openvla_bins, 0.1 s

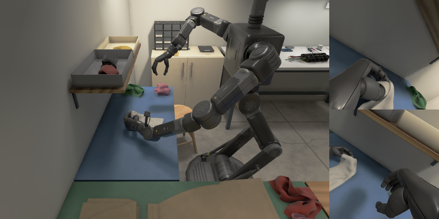R -25 -231 1295, -6 93 36, -98 0 -18, 37, tips 14 21 124, 21 73 125, 4 73 125, -13 73 122, -28 75 109. L -186 29 1167, -10 -44 89, 99 -5 9, 0, tips 16 -44 122, 21 -58 125, 4 -56 124, -13 -54 122, -27 -56 109. Base. Camera 1538, 0 -84 -55

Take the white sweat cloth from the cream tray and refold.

128 128 128 128 128 128 98 128 128 128 128 128 128 128 128 128 128 128 128 128 128 128 127 128 128 128 128 128 0 128 128 128 128 128 128 128 128 128 128 128 128 128 128 128 128 128 128
